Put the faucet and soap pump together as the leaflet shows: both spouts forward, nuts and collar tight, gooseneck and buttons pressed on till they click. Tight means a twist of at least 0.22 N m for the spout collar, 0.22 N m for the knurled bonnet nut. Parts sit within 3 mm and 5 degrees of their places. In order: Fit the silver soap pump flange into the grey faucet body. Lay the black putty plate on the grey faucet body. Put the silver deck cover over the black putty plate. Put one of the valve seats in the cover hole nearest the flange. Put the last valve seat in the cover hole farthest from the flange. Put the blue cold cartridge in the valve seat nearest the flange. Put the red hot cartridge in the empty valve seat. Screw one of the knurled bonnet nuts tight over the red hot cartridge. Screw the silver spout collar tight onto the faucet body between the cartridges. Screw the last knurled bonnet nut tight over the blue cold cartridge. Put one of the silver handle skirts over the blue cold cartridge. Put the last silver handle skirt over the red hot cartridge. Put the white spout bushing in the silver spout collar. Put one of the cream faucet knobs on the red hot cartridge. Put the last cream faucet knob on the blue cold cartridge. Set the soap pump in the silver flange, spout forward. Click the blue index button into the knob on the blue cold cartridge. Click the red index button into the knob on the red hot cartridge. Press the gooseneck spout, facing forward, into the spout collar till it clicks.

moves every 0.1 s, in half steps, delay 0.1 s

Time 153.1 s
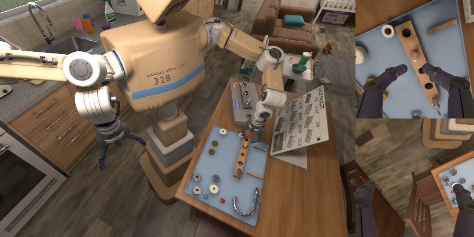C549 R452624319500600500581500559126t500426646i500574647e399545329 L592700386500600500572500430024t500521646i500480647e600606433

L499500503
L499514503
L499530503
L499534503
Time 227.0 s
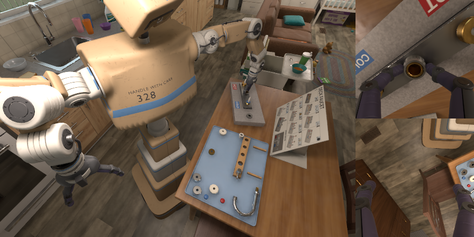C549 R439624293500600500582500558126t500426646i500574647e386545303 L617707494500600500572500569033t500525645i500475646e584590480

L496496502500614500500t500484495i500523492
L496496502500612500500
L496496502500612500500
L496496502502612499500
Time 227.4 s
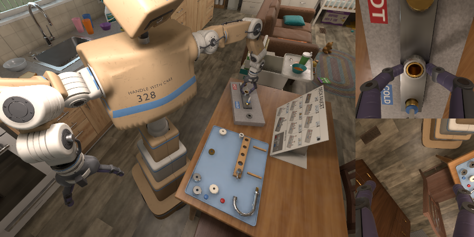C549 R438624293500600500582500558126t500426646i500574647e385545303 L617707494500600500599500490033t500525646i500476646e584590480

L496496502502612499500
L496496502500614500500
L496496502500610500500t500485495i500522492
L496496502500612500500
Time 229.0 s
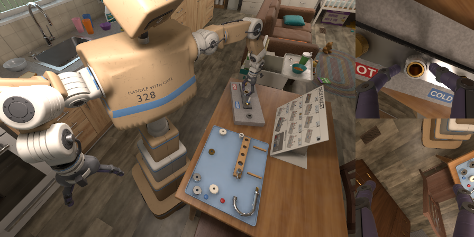C549 R438624293500600500582500558126t500426646i500574647e386545302 L616707494500600500543500410047t500532646i500469647e584590480

L498498501500386500500
L498496501500384500500
L496496502500386500500
L496496502500390500500
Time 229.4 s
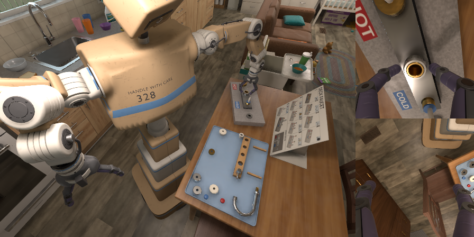C549 R438624293500600500582500558126t500426646i500574647e386545302 L617707494500600500597500475047t500532646i500469647e584590480

L497496499500388500500
L498496501500388500500
L498496501500388500500
L497498499500388500500
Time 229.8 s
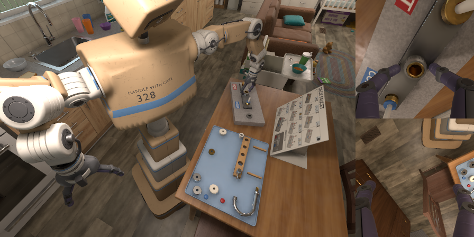C549 R438624293500600500582500558126t500426646i500574647e386545303 L616707494500600500582500557047t500532646i500469647e584590480

L498498501500388500500
L498496501500388500500
L498496501500388500500
L496496502500390500500
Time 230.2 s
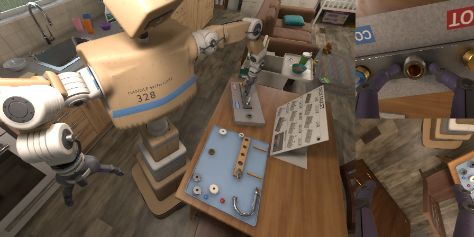C549 R438624293500600500582500558126t500426646i500574647e386545302 L617707494500600500511500599047t500532646i500469647e584591480

L496498500500386500500t500495500i500506500
Re502500499 L497496499500386500500t500498500i500504500e496502506
L497496499500394500500t500488497i500518495
L498496501500432500500t500495500i500505500
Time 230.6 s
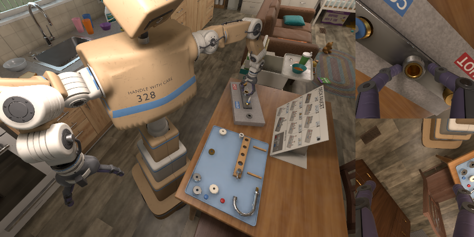C549 R438624293500600500582500558126t500426646i500574647e386545302 L616707494500600500433500575041t500529646i500472647e584591480

L497498504500476500500t500500501i500501500
Lt500490498i500517495
Lt500479492i500534486
L496496502500506500500t500473488i500542479
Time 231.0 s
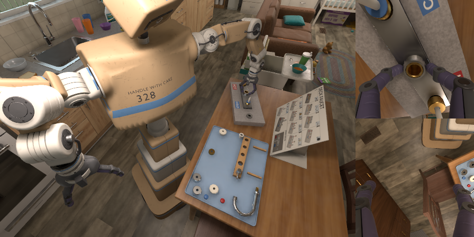C549 R438624293500600500582500558126t500426646i500574647e386545302 L617707494500600500414500551036t500526646i500474646e584591481

L496496502500538500500
L496496502500572500500t500473488i500542478
L496496502500586500500i500542479
L496496502500588500500
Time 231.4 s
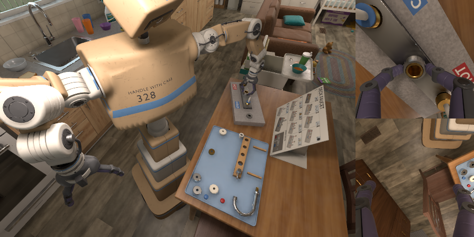C549 R439624293500600500582500558126t500426646i500574647e386545303 L616707494500600499431500573033t500524645i500475646e584591480

L498496501500588500500
L498496501502588499500
L498496501501588497500
L496496502500588500500
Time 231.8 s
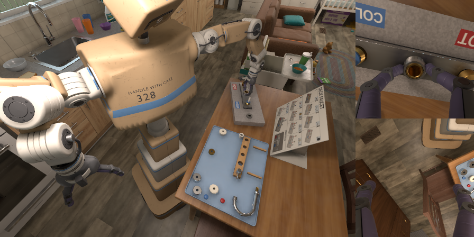C549 R438624293500600500582500558126t500426646i500574647e386545302 L616707494499600500492500600032t500524645i500475646e584591480

L498496501500588500500
L497496499500588500500
L497496499500588500500
L496496500500584500500
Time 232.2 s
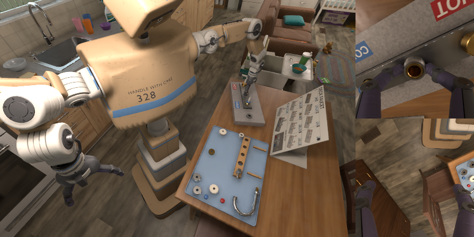C549 R439624293500600500582500558126t500426646i500574647e386545302 L616707494499600500556500583032t500525645i500476646e584591480

L496496500500570500500
L496496500499548498500
L496496500499540498500
L496496500500540500500
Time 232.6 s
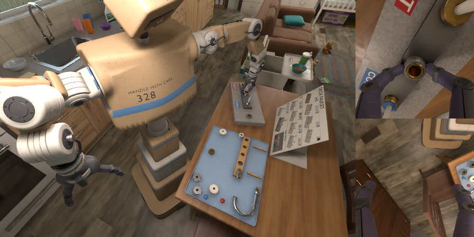C549 R439624293500600500582500558126t500426646i500574647e386545302 L616708494500600500590500544032t500525645i500476646e584591480

L497496499500540500500
L496496500500538500500
L496496500500540500500
L496496500500538500500
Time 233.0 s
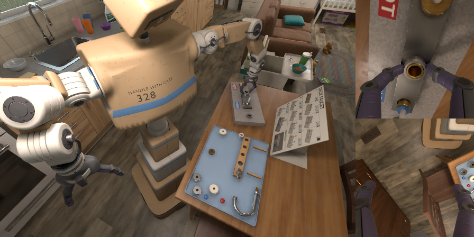C549 R438624293500600500582500558126t500426646i500574647e386545302 L617708494500600500599500515032t500525645i500476646e584591480

L496496500500538500500
L496496500500540500500
L496496500500538500500
L496496500500538500500
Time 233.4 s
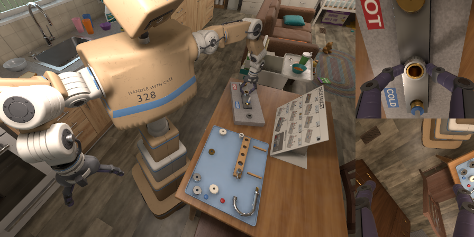C549 R439624293500600500582500558126t500426646i500574647e386545302 L617708494500600500599501485032t500525645i500476646e584591480

L496496500500540500500
L496496500500540500500
L496496500500538500500
L496496500499538498500
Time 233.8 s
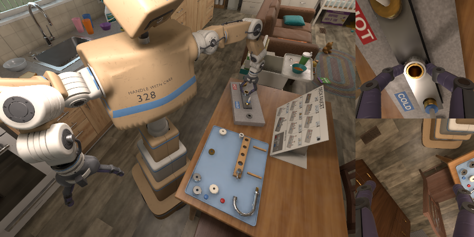C549 R439624293500600500582500558126t500426646i500574647e386545302 L617708494500600501590501457032t500525645i500476646e584591480

L496496500499530498500
L494496501500520500500
L493496499500514500500
L498496501500498500500
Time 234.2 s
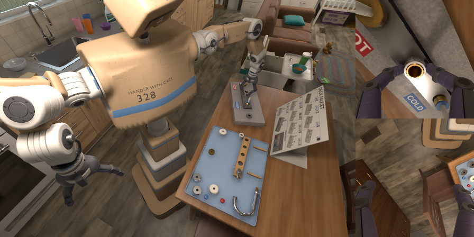C549 R438624293500600500582500558126t500426646i500574647e386545302 L617708494500600500579500439032t500525645i500476646e584591480

hold
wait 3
Lt500479492i500532486
Lt500493498i500512497
Lt500501500i500499500
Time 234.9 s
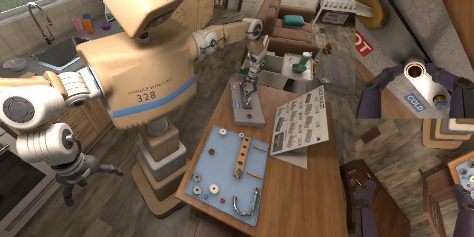C549 R438624293500600500582500558126t500426646i500574647e386545302 L617708494500600501580500440034t500526645i500476646e584591480

Lt500503500i500497500
Lt500504500i500495500
Lt500506500i500493500
Lt500504500
Li500497500
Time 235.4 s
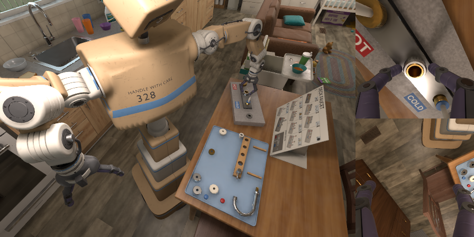C549 R438624293500600500582500558126t500426646i500574647e386545302 L617707494500600500579500439045t500532645i500470646e584591480

L497492499
L497470495
L497444484500498500500i500501500
L495436444500496500500t500497500i500506499
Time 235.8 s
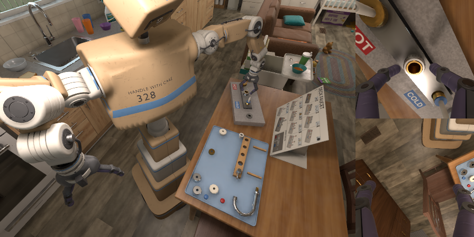C549 R439624293500600500582500558126t500426646i500574647e386545302 L617703493500600501580500439048t500533645i500468646e584588480

L494444405500494500500t500501500i500500501
L488460384500492500500t500497500i500505499
L482476375498492501500t500501501i500497501
L474488373498492501500t500500501i500498500
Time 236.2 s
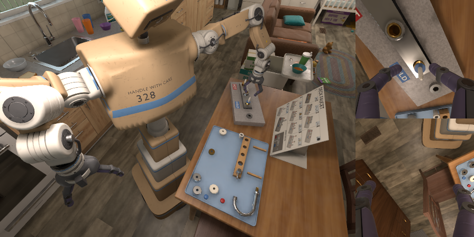C549 R438624292500600500582500558126t500426646i500574647e386545302 L615693472501600501583499444043t500531645i500471646e582578481

L466494374499492503500
L459498378501492502500
L452502377500492500500
L443506381500492500500
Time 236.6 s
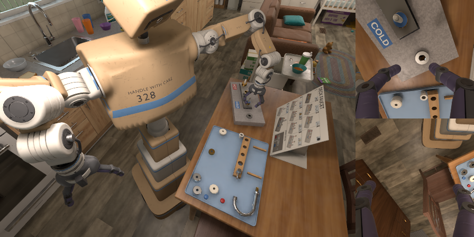C549 R438624293500600500582500558126t500426646i500574647e386545303 L608693445501600501586500449047t500532646i500469647e585584478

L436510386500492500500
L431512389498492501500
L426512393498492501500
L418516400500492500500e515572413
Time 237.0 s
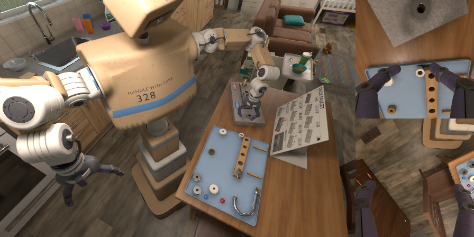C549 R438624293500600500582500558126t500426646i500574647e386545303 L594696420501600500589499454047t500532646i500469647e589600469

L411518403500490500500e514558396
L409518408500490500500e511540386
L403522414501490502500e505530378
L400524422500490500500e495524374
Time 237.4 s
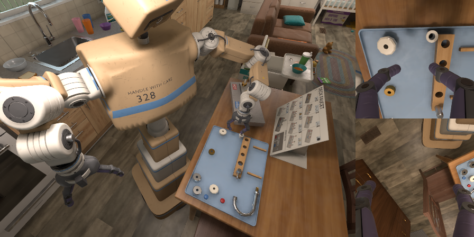C549 R438624292500600500582500558126t500426646i500574647e386545303 L575700399501600500592499460047t500532646i500469647e592613448

L394528429500490500500e483518368
L393532439500490500500e472512369
L399534447500490500500e460506377
L422532462500492500500e460508408
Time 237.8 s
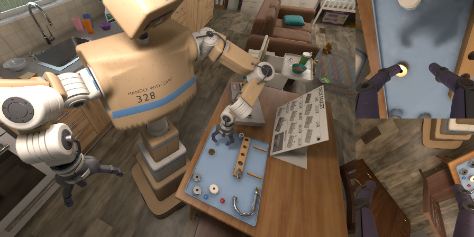C549 R438624292500600500582500558126t500426646i500574647e386545303 L553707383501600500594499467047t500532646i500469647e589617419

L446528480e468514447
L471516492499498503500
L491504500
hold
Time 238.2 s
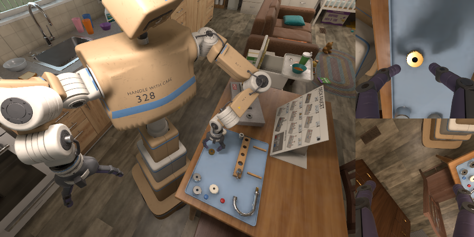C549 R438624292500600500582500558126t500426646i500574647e385545303 L543713378501600500595500470047t500532646i500469647e582619406

hold
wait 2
L501498502
L502498504
L502498504
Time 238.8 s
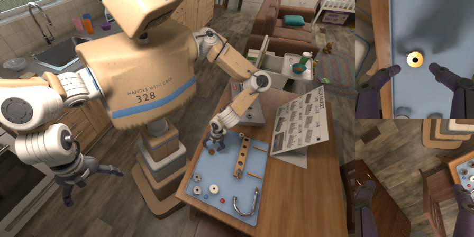C549 R438624292500600500582500558126t500426646i500574647e385545303 L543713379500600500595500470047t500532646i500469647e582620406

hold
hold
L499516503
L500532504
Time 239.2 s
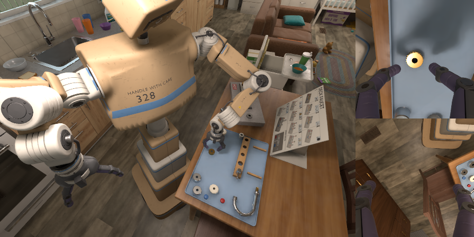C549 R438624292500600500582500558126t500426646i500574647e385545303 L543713379500600500595500470047t500532646i500469647e582620406

L499538503
L501534502
L501518502
L499504503
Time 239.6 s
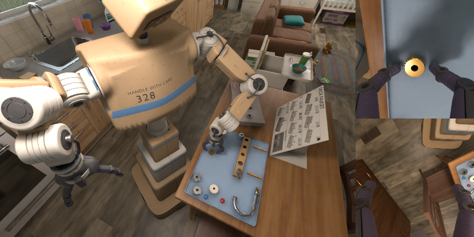C549 R438624292500600500582500558126t500426646i500574647e385545303 L543721379500600501595500470047t500532646i500469647e580624407

hold
Lt500493500i500506500
Lt500498500i500502500
Lt500492498i500511498
Lt500494500i500505500
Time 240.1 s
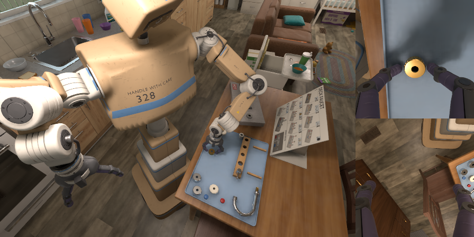C549 R438624292500600500582500558126t500426646i500574647e385545303 L543722379500600500595500470040t500528646i500472647e580624408

Lt500495500
Lt500499500i500502500
Lt500493497i500513496
Lt500486495i500523492
Lt500484494i500525490
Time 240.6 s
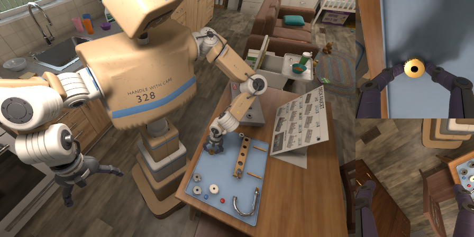C549 R438624292500600500582500558126t500426646i500574647e385545303 L543721379500600500595500470032t500524646i500476646e580624408

Lt500483494i500525491
Lt500482494
hold
hold
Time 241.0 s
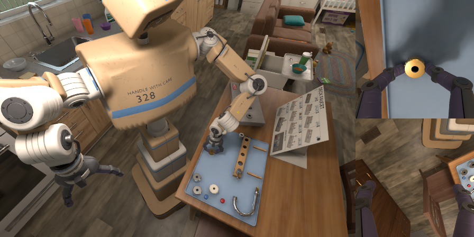C549 R438624292500600500582500558126t500426646i500574647e385545303 L543722379500600500595500470029t500523645i500477646e580624408

L512482507500486500500
L527466514500468500500
L547462524500448500500
L565464533500430500500
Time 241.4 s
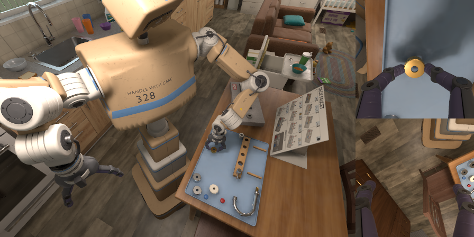C549 R438624292500600500582500558126t500426646i500574647e385545303 L547717381500600500599500487029t500523645i500477646e582622410

L570466539500424500500
L572468543500422500500
L572470547500422500500
L569472551500424500500e523464571
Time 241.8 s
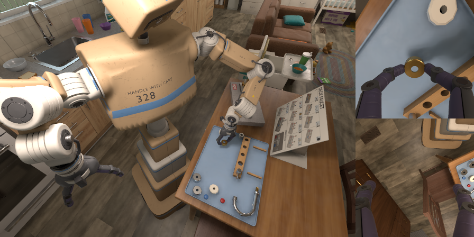C549 R438624292500600500582500558126t500426646i500574647e385545303 L563710389500600500590500543029t500523645i500477646e590616425

L569470555500422500500e518460574
L568470558500422500500
L565472562500422500500
L564474567500422500500
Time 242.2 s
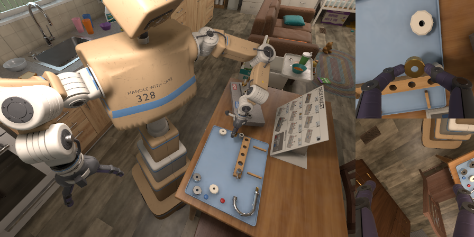C549 R438624292500600500582500558126t500426646i500574647e385545303 L578704402500600500550500587029t500523645i500477646e594608443

L563474570500422500500
L560474573500422500500
L554474576502424499500
L554474580502422499500
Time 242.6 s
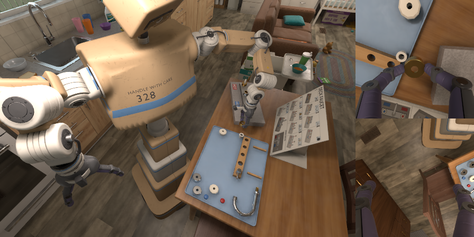C549 R438624293500600500582500558126t500426646i500574647e386545302 L592699417500600500492500600029t500523645i500477646e593600460

L552474584500422500500
L546474586500422500500
L544476590500422500500
L540478592500424500500
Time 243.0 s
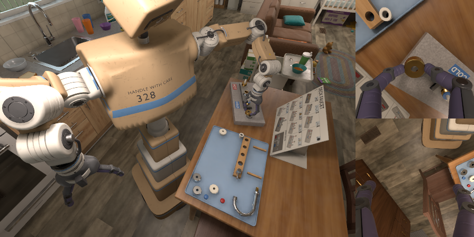C549 R438624293500600500582500558126t500426646i500574647e386545302 L603694436500600500437500578029t500523645i500477646e588592474

L535478594500422500500
L530480594499422498500e471478541
L525482597501422497500
L518486593502426499500
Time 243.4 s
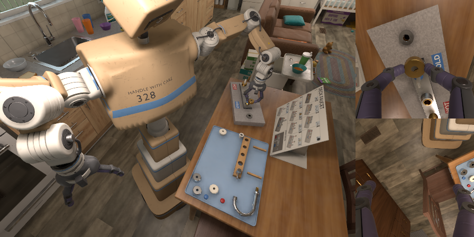C549 R438624293500600500582500558126t500426646i500574647e386545302 L611690456500600500404500529029t500523645i500477646e581585484

L513496578500440500500
L507504556500456500500
L501504530502476499500
L498498510
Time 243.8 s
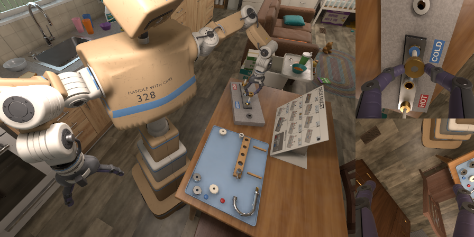C549 R438624293500600500582500558126t500426646i500574647e386545302 L614690471499600500401499488029t500523645i500477646e578582488

L496496502
L497496499500500500500t500484495i500526490
hold
L497498499499498498500
L497500493499486498500
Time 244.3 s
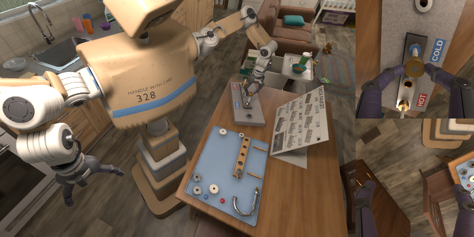C549 R438624293500600500582500558126t500426646i500574647e386545302 L614690472500600500401500486029t500523646i500478646e578582488

L497500488498472501500
L499502485498466501500
L499504485499468498500
L497510490499480498500
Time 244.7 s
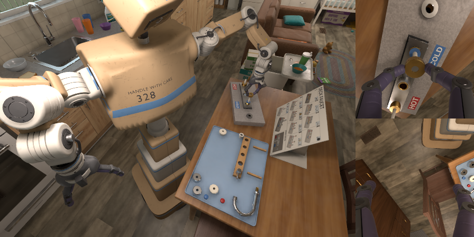C549 R438624293500600500582500558126t500426646i500574647e386545302 L614691469499600499405499470029t500524646i500478646e578583487

L496516497
L496518502
L496516502500500500500
L496508502
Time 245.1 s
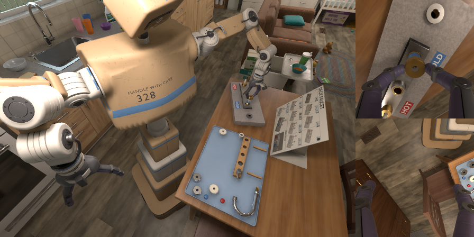C549 R438624293500600500582500558126t500426646i500574647e386545302 L614695468500600499408500461029t500524646i500478646e580585486

hold
hold
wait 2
L497498499
L496496497
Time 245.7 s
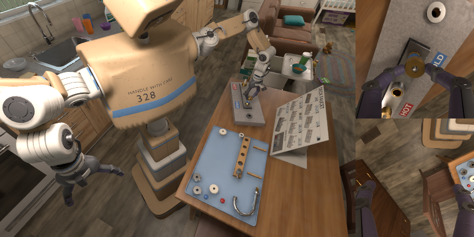C549 R438624293500600500582500558126t500426646i500574647e386545302 L614696468500600499408500461029t500524646i500478646e580585485

hold
hold
hold
L498498501
L499502503
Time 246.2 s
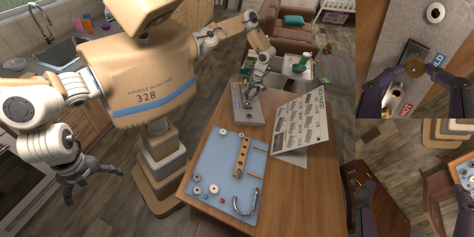C549 R438624293500600500582500558126t500426646i500574647e386545302 L614696468500600499408500461029t500524646i500478646e580585485

L499504503502500499500
L497506504
L496506502
L497506499
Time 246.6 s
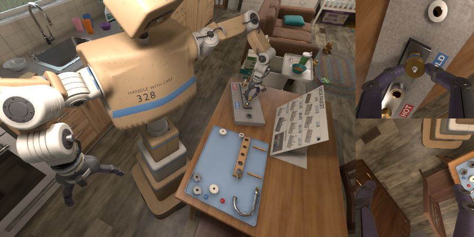C549 R438624293500600500582500558126t500426646i500574647e386545302 L614698469500600500408500461029t500524646i500478646e581586484

L497506499
L498506501
L498506501
L496506502
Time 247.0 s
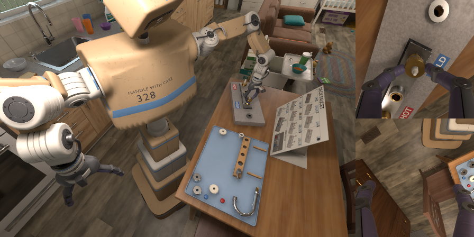C549 R438624293500600500582500558126t500426646i500574647e386545303 L614700468500600500408500461029t500524646i500478646e582587483

L496506502
L497506499
L497506499
L498506501
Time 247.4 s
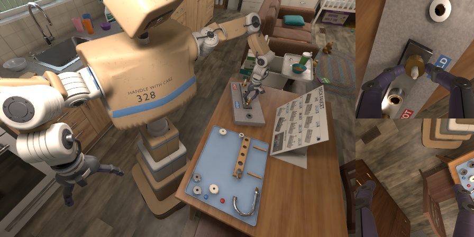C549 R438624293500600500582500558126t500426646i500574647e386545302 L614703468500600500408500461029t500524646i500478646e582588482

L498506501
L498506501
L497508499
L496508500
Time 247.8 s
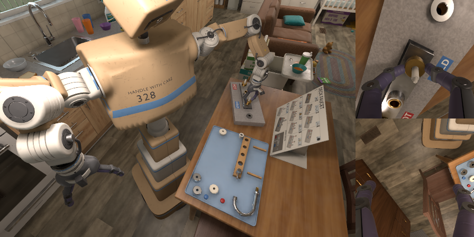C549 R438624293500600500582500558126t500426646i500574647e386545302 L614705468500600500408500461029t500524646i500478646e583589481

L497504499
L497496499
hold
hold
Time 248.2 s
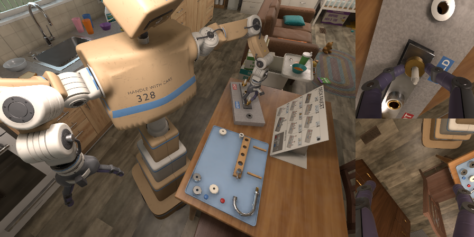C549 R438624293500600500582500558126t500426646i500574647e386545302 L614705469500600500408500461029t500523646i500478646e584590481

hold
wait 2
L497498499500548500500
L497498499500596500500t500484494i500523491
L497498499500614500500t500485495i500522492
